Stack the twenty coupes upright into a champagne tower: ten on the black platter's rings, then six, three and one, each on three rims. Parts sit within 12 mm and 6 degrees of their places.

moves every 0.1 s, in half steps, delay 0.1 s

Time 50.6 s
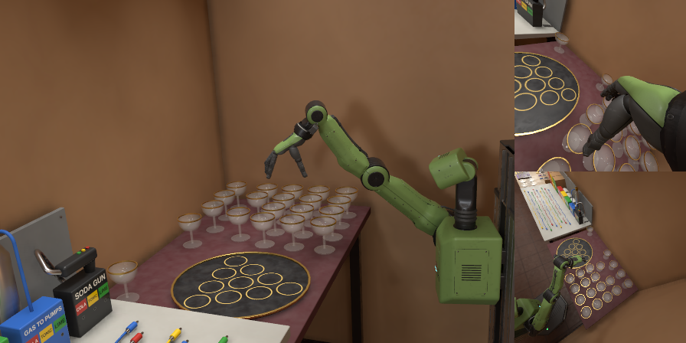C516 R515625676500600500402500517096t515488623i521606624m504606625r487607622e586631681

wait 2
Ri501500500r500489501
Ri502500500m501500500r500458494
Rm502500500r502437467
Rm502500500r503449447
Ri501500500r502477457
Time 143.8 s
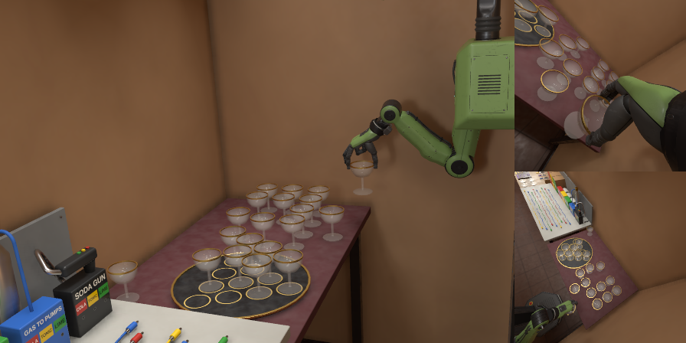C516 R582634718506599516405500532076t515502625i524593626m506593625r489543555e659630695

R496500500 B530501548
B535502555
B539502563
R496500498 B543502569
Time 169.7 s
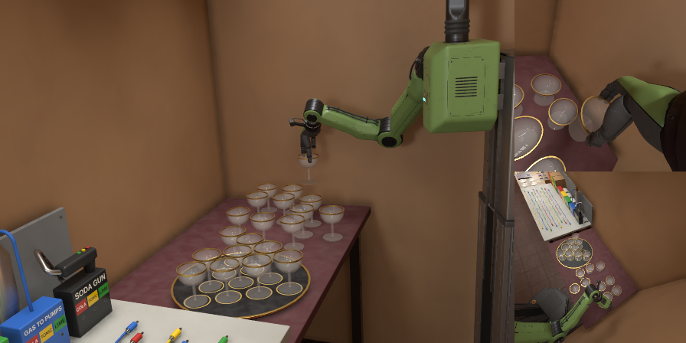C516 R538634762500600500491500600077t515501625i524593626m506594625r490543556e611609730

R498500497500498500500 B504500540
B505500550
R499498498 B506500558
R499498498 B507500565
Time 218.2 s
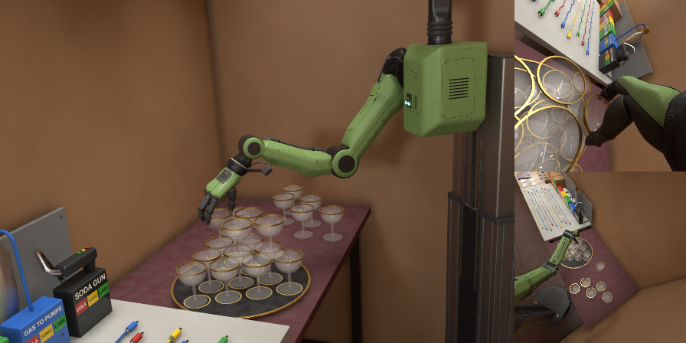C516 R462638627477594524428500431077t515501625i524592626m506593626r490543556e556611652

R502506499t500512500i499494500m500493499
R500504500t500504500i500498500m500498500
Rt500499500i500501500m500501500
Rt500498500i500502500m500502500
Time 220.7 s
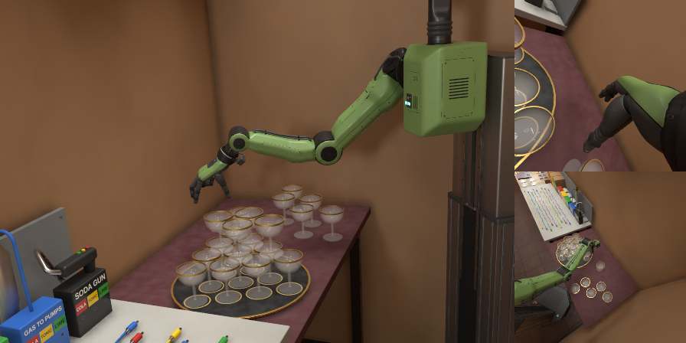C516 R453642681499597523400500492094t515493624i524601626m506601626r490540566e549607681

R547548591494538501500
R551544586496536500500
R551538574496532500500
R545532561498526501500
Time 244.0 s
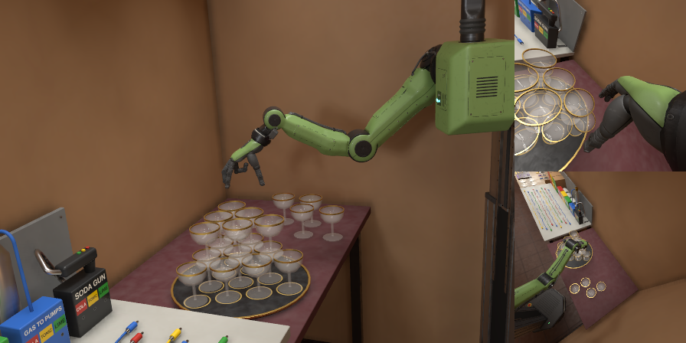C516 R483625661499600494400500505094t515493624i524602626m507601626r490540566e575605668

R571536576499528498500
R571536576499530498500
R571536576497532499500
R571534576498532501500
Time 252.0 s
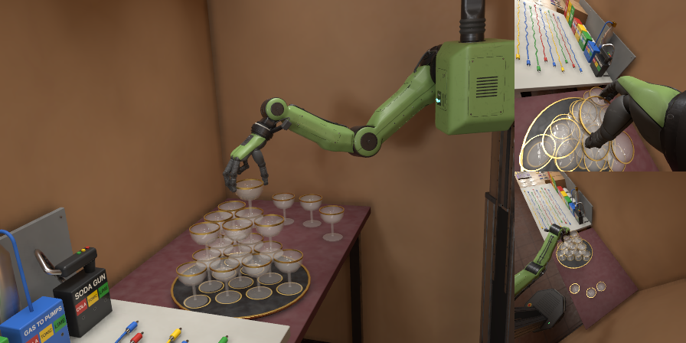C516 R487613617503600493408500461085t514497625i524597626m506597625r490543556e572595644

Rt500499500i500501500m500502500r500499504
R500494500t500498500i500501500r500499505
R500484500i500502500r500499505
R500466500t501499500r500499505
R503450501t501497500i500503500m500503500r500499505
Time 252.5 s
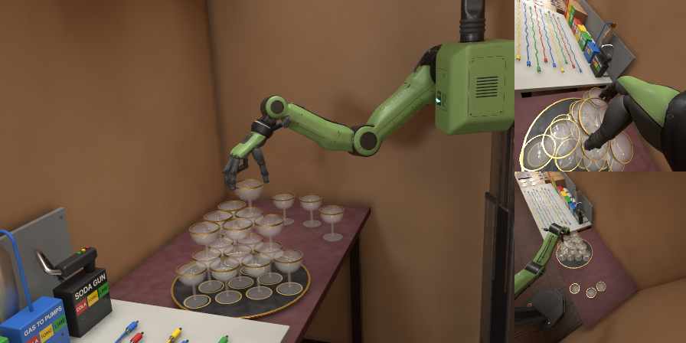C516 R487610617503600493408500461089t514495625i524599626m506598625r490541561e571594644

R509434506r500499504
R517428513
R533444522503498501500
R546470532506496501500
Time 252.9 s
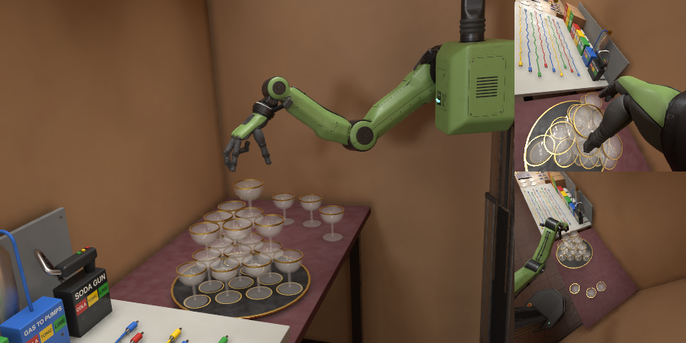C516 R489596619502600493408500461094t515492624i524601626m506601625r490540566e569590644

R561504544507492503500
R570530555509490504500
R572548559511492503500
R570558560511494503500
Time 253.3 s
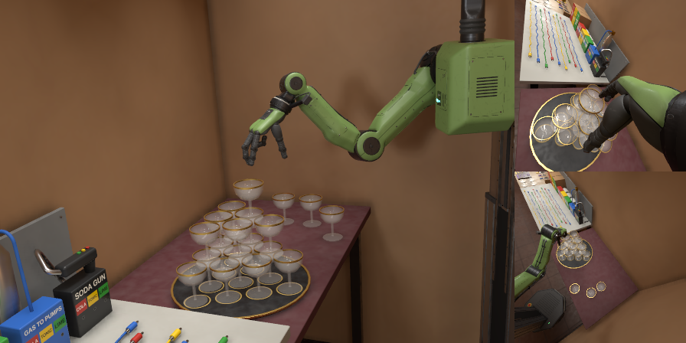C516 R503598629499600499410499456094t515492624i524601626m506601625r490540566e574598646

R566564560512496504500
R564566561512500504500
R563564562511506503500
R562564565511508503500
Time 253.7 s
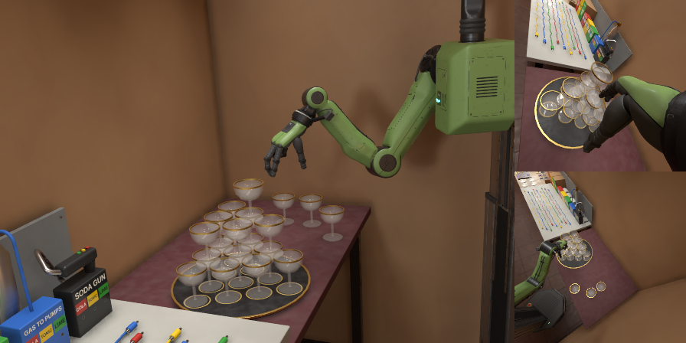C516 R517612643496600507411499455094t515492624i524601626m506601625r490540566e587613651

R558562565512510504500
R554562568510512505500
R554564570512516504500
R554564570511516503500
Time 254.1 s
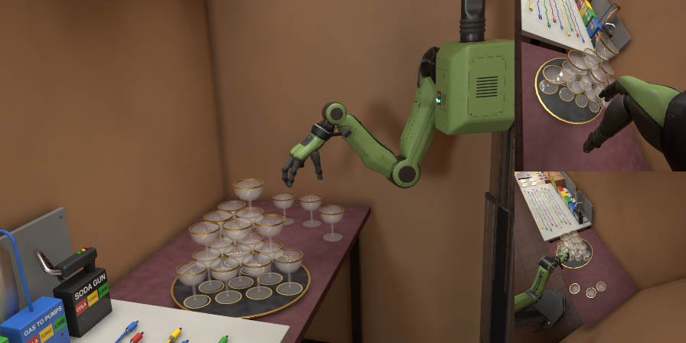C516 R529625657493599515407499462094t515492624i524601626m506601625r490540566e605625660

R550564572511516503500
R547562572511516503500
R547562575511516503500
R545562576511516503500
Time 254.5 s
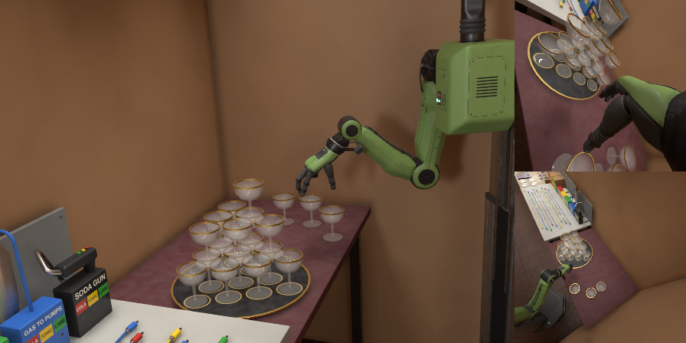C516 R540639673494597524403500474094t515492624i524601626m506601625r490540566e624631674

R542562578511514503500
R538562575511510503500
R533554567508508502500
R526542557506508501500
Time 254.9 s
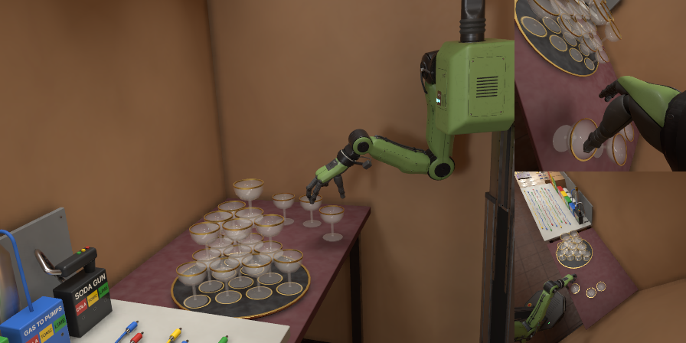C516 R549652689494595532401500483094t515492624i524601626m506601625r490540566e641629691

R518528540503508501500
R510518524502506499500
R503508512
R500502504
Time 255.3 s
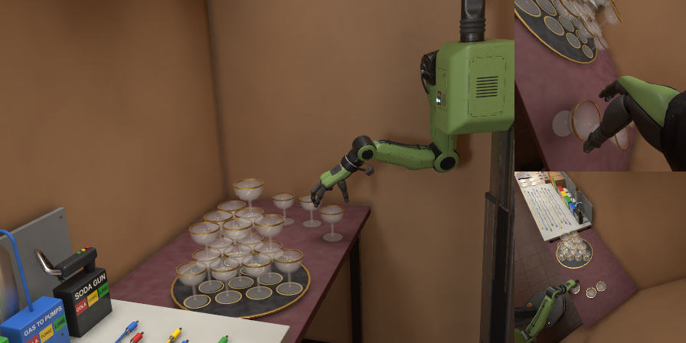C516 R553658697496594534401500488094t515492624i524601626m506601625r490540566e648626700

hold
hold
R502512499500498500500
R502526499
R502530499500496500500
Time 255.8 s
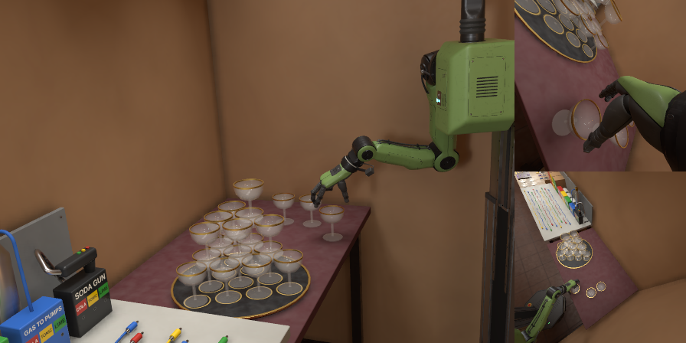C516 R553659697496594534401500488094t515492624i524601626m506601625r490540566e649626701

R500528500t500504500i500497500m500496500
R500524500500498500500t500511500i500490500m500488500
R499520498500498500500t500511500i500490500
R499512498t500510500i500491500m500490500
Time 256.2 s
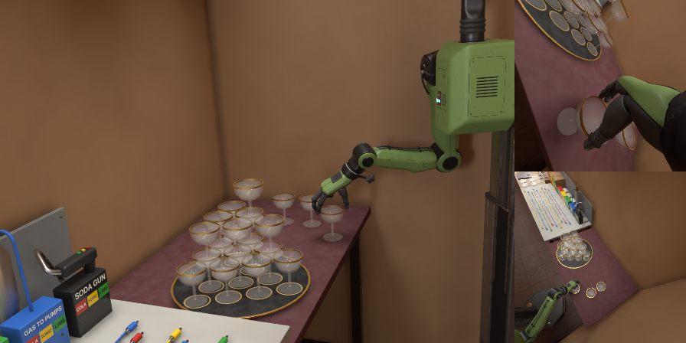C516 R553665697495594534401500485085t515497625i524597626m506597625r490540566e650626700

R500508500t501503501i500503500m500499500
R500506500500500500500t502510502i500501501m500497500r500500498
Rt502517502i499497501m500494500r500500497
Rt501517501i499493501m500492500
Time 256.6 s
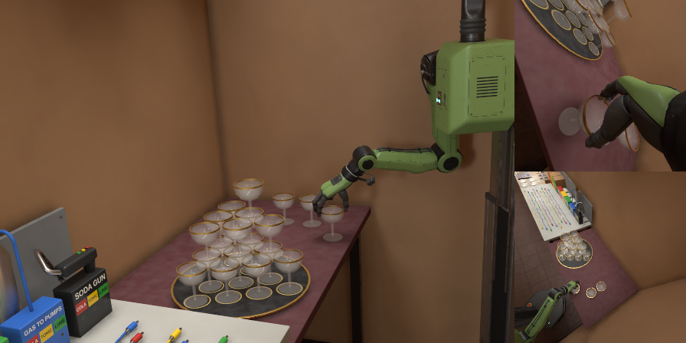C516 R553667697495594534401500485080t515499625i524594626m506594625r490540565e650626699

Rm501491499r500500497
Rr500500497
R500494500
R500482500500502500500r500500497
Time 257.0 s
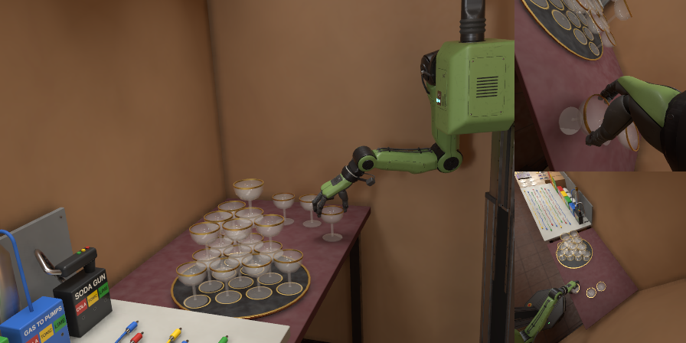C516 R553667697495594534401500485077t515502625i524594626m506594625r490540561e651626699

R500462500500504500500
R497444499500506500500
R485422502500512500500r500501498
R470404505500516500500
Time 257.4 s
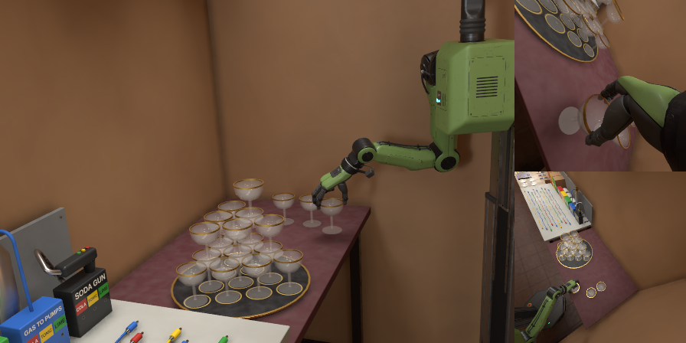C516 R552658697496594534401500489077t515502625i524594626m506594625r490540558e649626701

R450402507500516500500
R433412509500514500500r500501499
R419424510500510500500
R409432510500506500500
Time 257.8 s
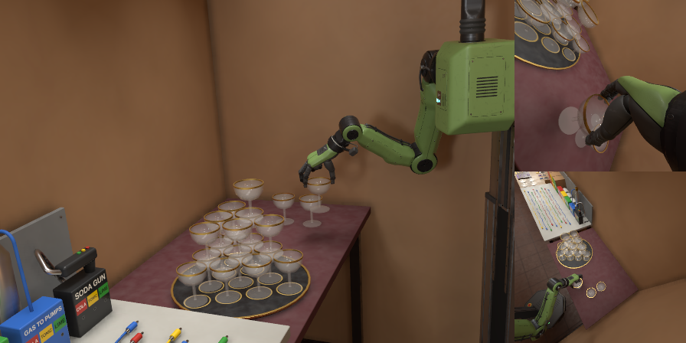C516 R541638699500594534400500500077t515502625i524594626m506594625r490542557e630626701

R404442508r500501499
R399448504500496500500
R397456498500492500500
R396460492501488502500
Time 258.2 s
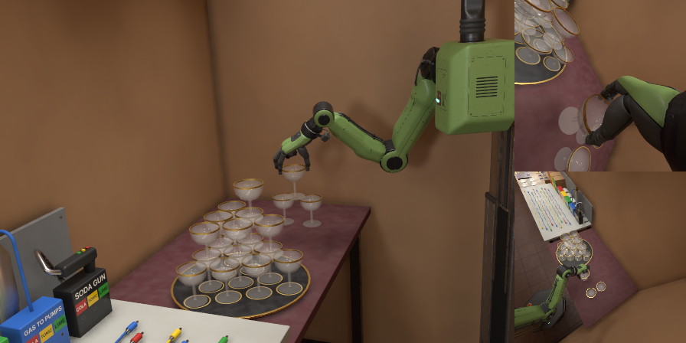C516 R519626700501594534400501500077t515502625i524594626m506594625r490543556e605622696

R396464485501486502500
R396468478501484502500
R399470467501480502500
R401470456501478502500
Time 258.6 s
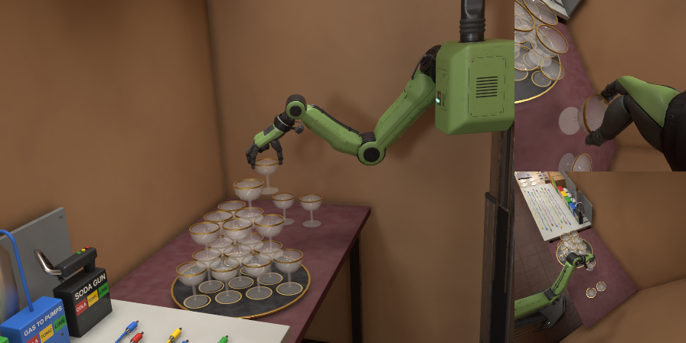C516 R497619696497594534401501489077t515502625i524594626m506594625r490543555e585612689

R408468444499476503500
R415468433499476503500
R427468421499474503500
R436470413501474502500
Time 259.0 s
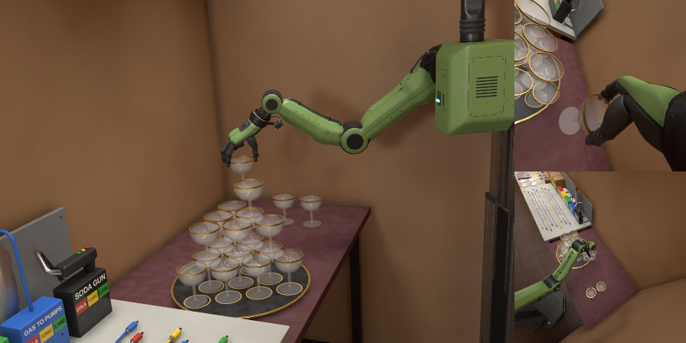C516 R477612684491594533404501472077t515502625i524594626m506594625r490543555e570599679

R448470405501474502500
R456470400498474501500
R466472394498476501500
R476472390498476501500
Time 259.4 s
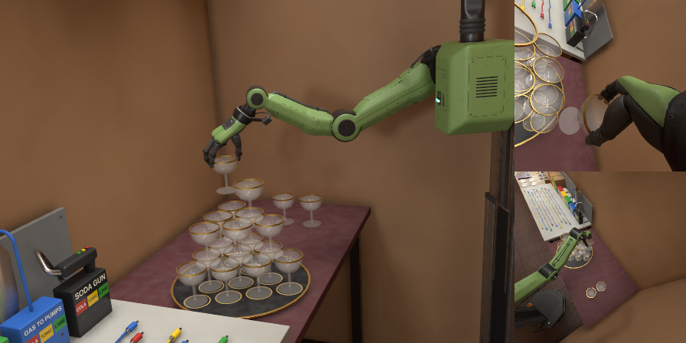C516 R466606664485594530411500454077t515502625i524594626m506594625r490543555e562586668

R485474389501476502500
R492474389501476502500
R496476389500478500500
R501478388500478500500
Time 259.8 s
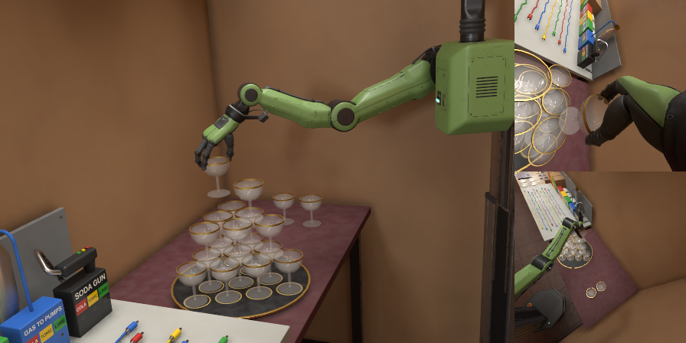C516 R462600640479594527421500438077t515502625i524594626m506594625r490543555e558576657

R506488393498480501500
R510502399498482501500
R510522425500486500500
R508536453500492500500
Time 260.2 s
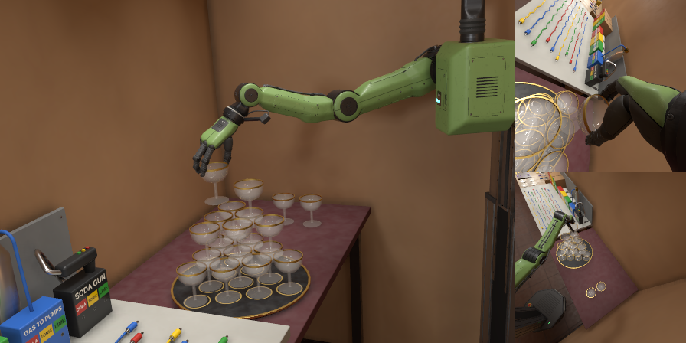C516 R463599618475594524431500428077t516502625i524594626m506594625r490543555e558567647

R505538478500496500500
R503528493
R502514499
hold
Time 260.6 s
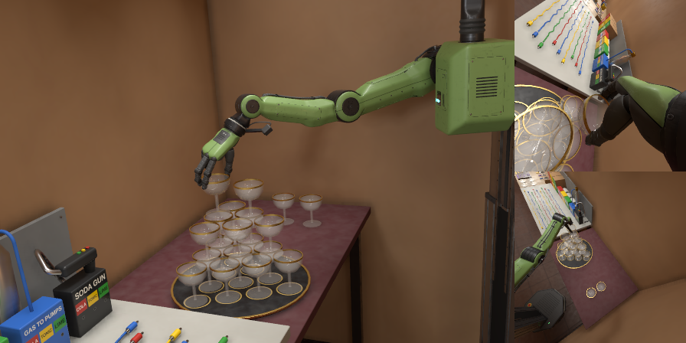C516 R464606614475594523433500426077t516502625i524594626m506594625r490543555e559567644

hold
hold
hold
R500506500
R502514499498502501500t499514500i500494500m500490500
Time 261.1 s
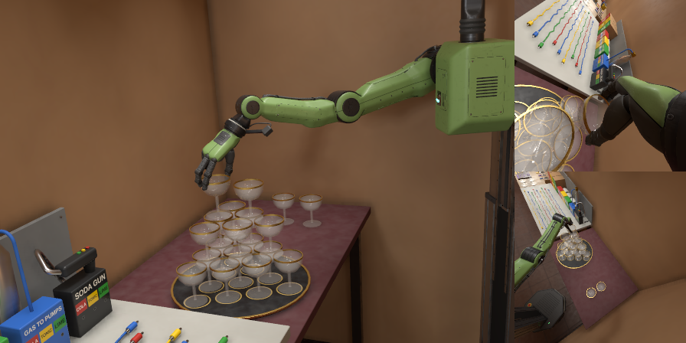C516 R464607614475594523433500426077t516502625i524594626m506594625r490543555e559568644

R503520501
R501518502500500500500
R500514500
R500512500
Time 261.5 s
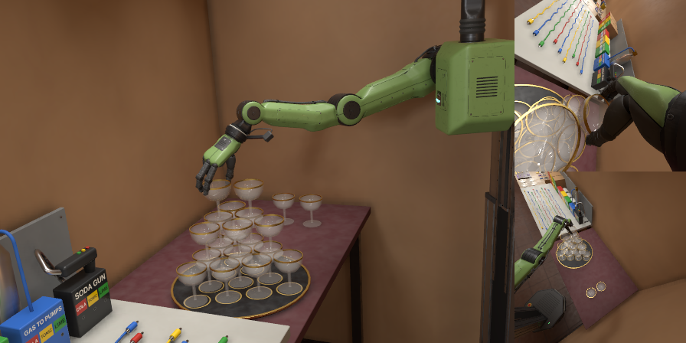C516 R464611614475594523433500426077t515502625i524593626m506594625r490543555e559570644

R500508500
R500504500t500511501i499496501m500493500
R500502500t500504500i500499500m500498500
Rt500499500i500501500m500501500
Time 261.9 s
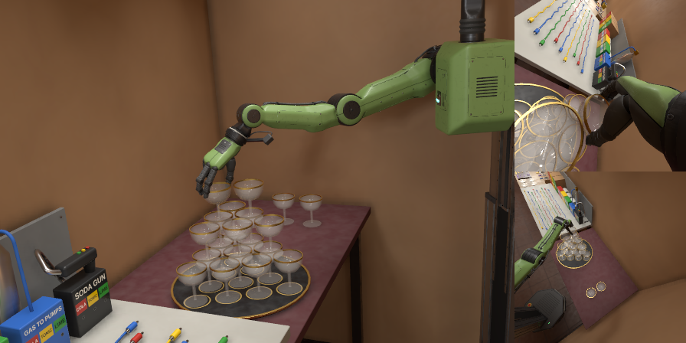C516 R464612614475594523433500426077t515502625i524594626m506594625r490543555e559570644

Rt500498500i500502500m500502500
R502500499t500497500i500503500m500503500
Rt500497500i500503500m500503500
Rt500497500m500503500r500500501
R500500500t500497500r500498505
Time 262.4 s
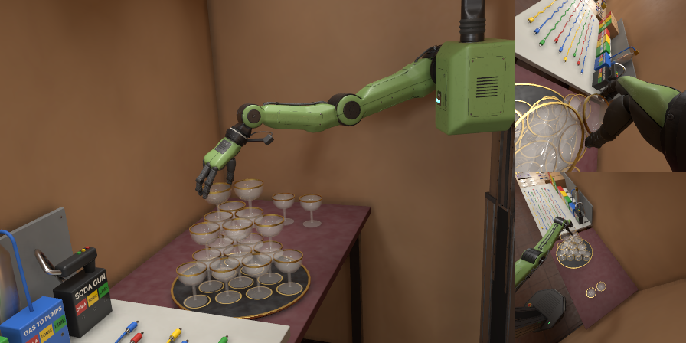C516 R464613614475594523433500426084t515498625i524597626m506597625r490543555e560570644

R500494500r500497506
R500482500i499501500r500498507
R501464502r500499506
R500450507500502500500t500497500i499503500m500502500r500500504
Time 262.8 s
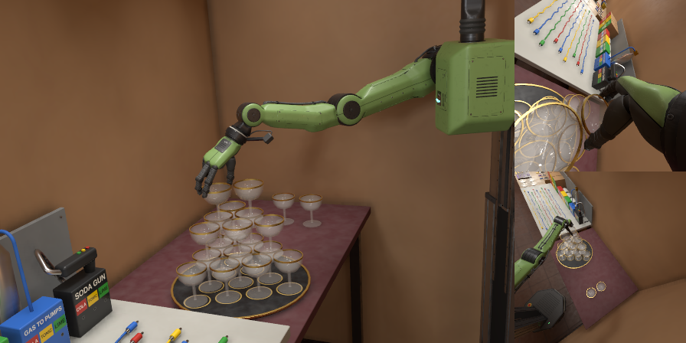C516 R464611614475594523433500426089t515495625i524598626m506599625r490540562e559570644

R498446523500504500500
R496450543500508500500
R494472570499516498500
R494496591498522497500
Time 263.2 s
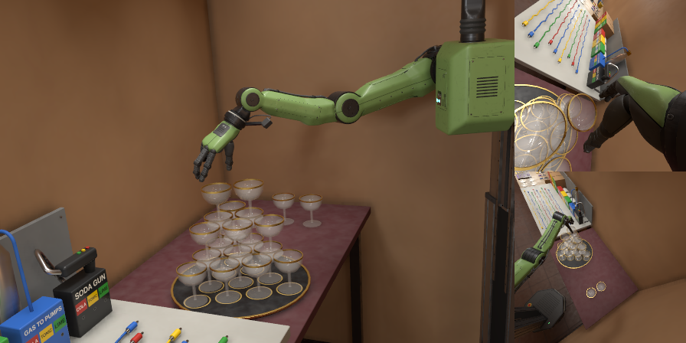C516 R464600618475594523430500428094t515492624i523602626m506601625r490540565e559569646

R497518601497524495500
R501532603495526496500
R504540604495528496500
R508542603495530496500
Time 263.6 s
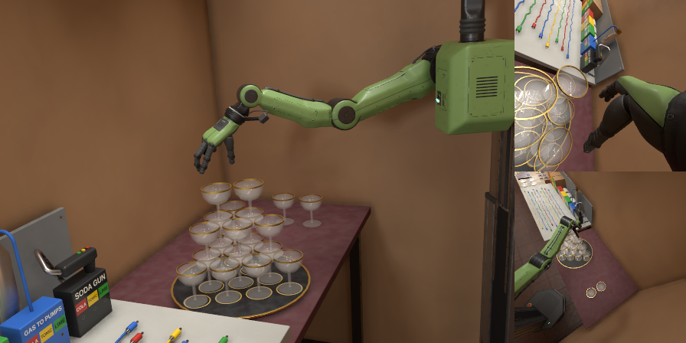C516 R463603639482595524419500442094t515492624i523601626m506601625r490540565e559576655

R514542602495530496500
R519544602494530499500
R523544601494532499500
R529546600493534497500
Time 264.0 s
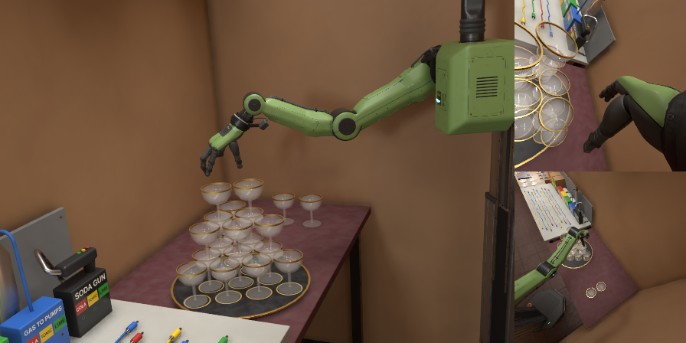C516 R466612661490597524408500461094t515492624i523601626m506601625r490540565e562586666

R534544596493534497500
R540546593494534499500
R546546592494536499500
R552546587493536500500
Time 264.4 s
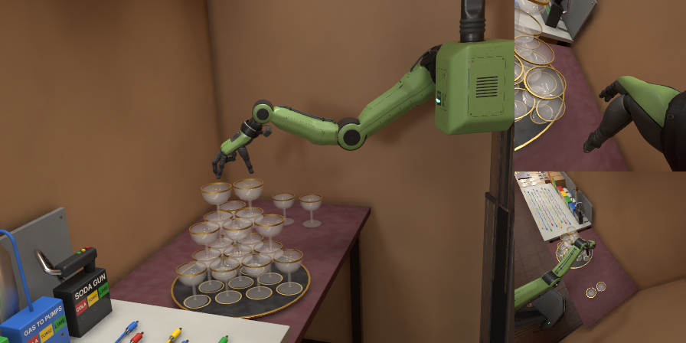C516 R474622681497598520401500486094t515492624i523601626m506601625r490540565e568596677

R556544583493536500500
R559544579493536500500
R563544574494536501500
R567544569494536501500
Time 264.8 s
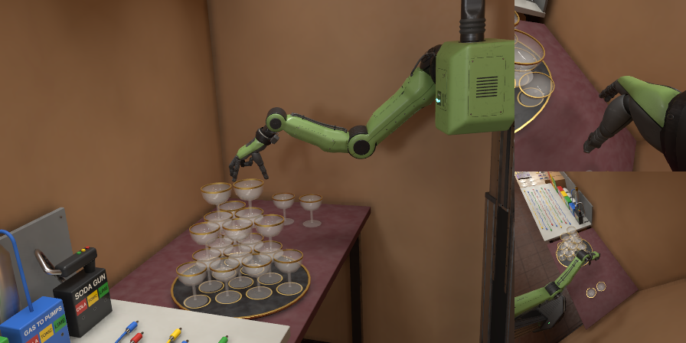C516 R486632699502599515401500514094t515492624i523601626m506601625r490540565e579606688

R569542565496536500500
R572540561496536500500
R574540558494536501500
R576538554495538503500
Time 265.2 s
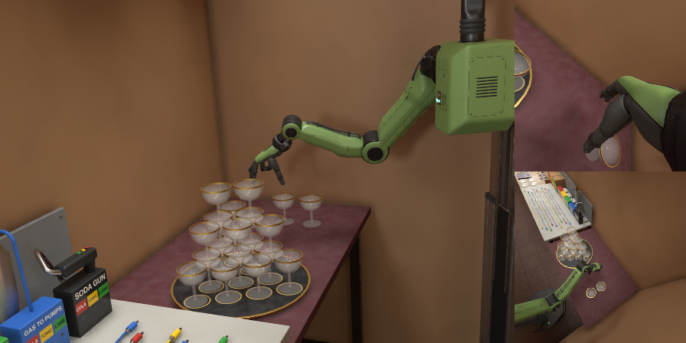C516 R501641713504599510408500540094t515492624i523601626m506601625r490540565e592614698

R580536552495538503500
R579536547497536502500
R579536543497536502500
R579534540497536502500
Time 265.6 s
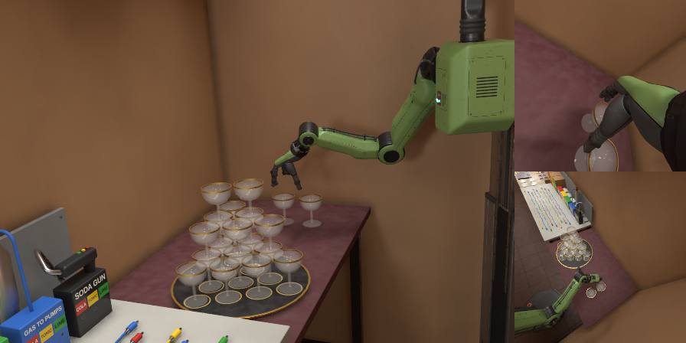C516 R518650724504600505423500564094t515492624i523601626m506601625r490540565e607618707

R575530533498532501500
R566526527498526501500
R548520520500518500500
R529512512500512500500
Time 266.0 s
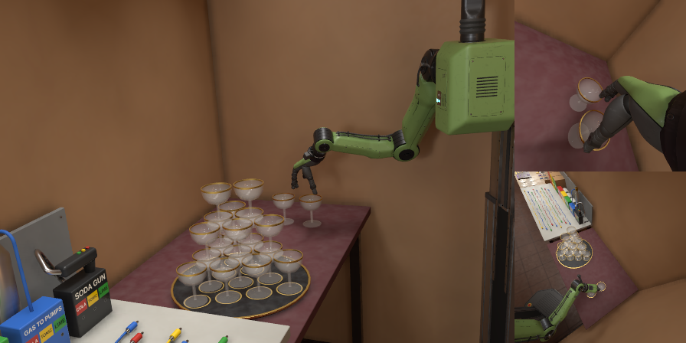C516 R534656731503600503440500580094t515492624i523601626m506601625r490540565e621618715

R512504504
hold
R500500500
hold
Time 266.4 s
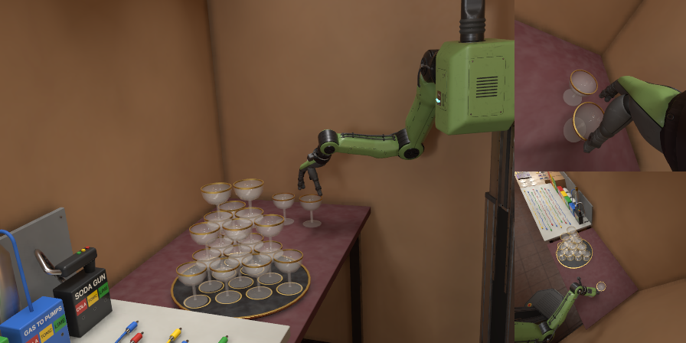C516 R538658733503600503445500583094t515492624i523601626m506601625r490540565e624617716

R500502500
R497514499499496498500
R497526499499492498500
R499528498500490500500
R502528499500490500500t500504500i500499500m500496500
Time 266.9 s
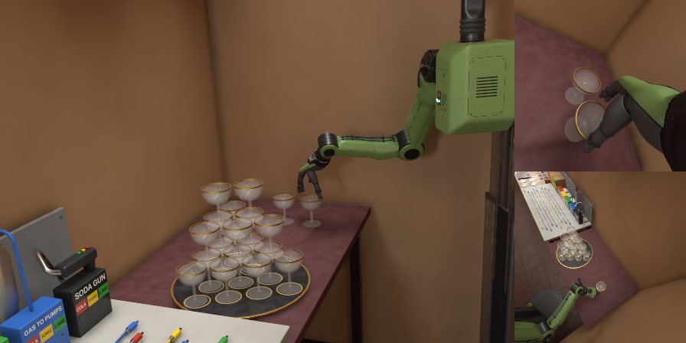C516 R537662733504600502442500581094t515492624i523601626m506601625r490540565e624618716

R500524500500492500500t500511500i500491500m500488500
R500520500500494500500t500511500
R499512498500496500500t500510500i500491499m500495500
R500508500t500502501i500503500m500499500
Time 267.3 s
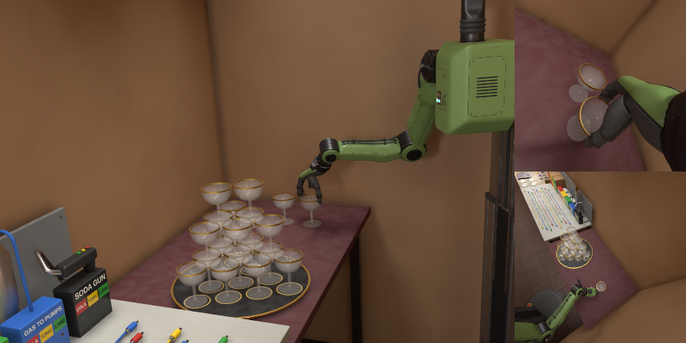C516 R537666733504600503437500578079t515499624i523594626m506593625r490540565e626619715

R500506500t500509501i500501501m500495500r500500499
Rt501516501i500497501m500492499r500500497
Rt501517501i500493501m500491500
R500500500t501516500i500493500m500489499r500500497
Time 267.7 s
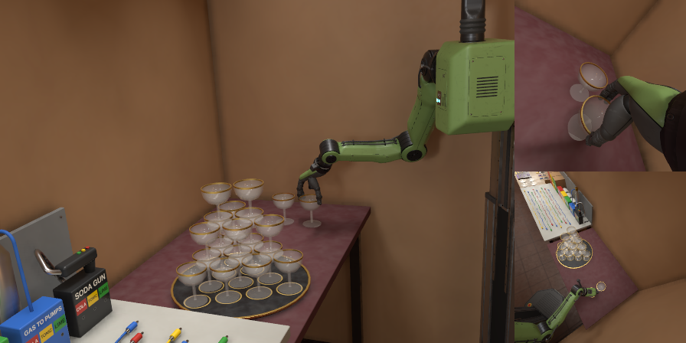C516 R537667732504600503437500578077t515502625i524594626m506593625r490540564e626619714

R500498500t500517500r500500497
R500492500
R500482500501504502500r500500497
R499464498500510500500
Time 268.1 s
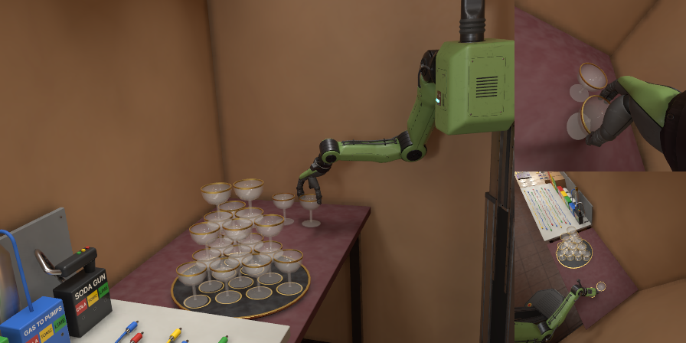C516 R537666733504600503437500578076t516502625i524593626m506593625r490540560e626619715

R494446494500512500500t500516500r500501497
R481426481
R466414469500498500500
R452418454500484500500r500501499
